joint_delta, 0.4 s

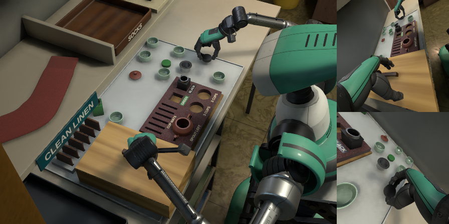R joints 1 74 32 131 72 -75 23, 485 -327 842, 1 0 -100, 98 17 1, 33, tips 15 20 124, 24 69 126, 7 68 125, -10 40 61, -21 40 55. L joints 143 84 -100 109 124 -82 -35, 467 297 957, -1 -1 -100, -42 91 0, 81, tips 15 1 124, 23 -95 125, 6 -94 125, -10 -40 66, -21 -39 60. Torso joints 102. Base. Camera 202 840 1866, 24 -61 -76, -93 -36 0

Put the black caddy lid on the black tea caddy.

R543745445548533634734485t501512498i499494499m500494498r500500497l500500498 L500500500500500500500501t500500500m500501500l499500499 B500500500
